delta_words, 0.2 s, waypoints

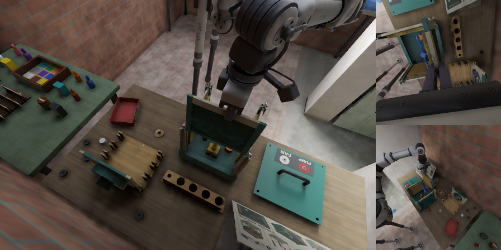R 115 358 269, 0 100 0, -45 0 -90, 7. Base. Camera 748, 3 84 54, 100 -3 0

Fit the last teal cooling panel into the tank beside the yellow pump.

R down 6 tipaway 0 close 7 B500500500
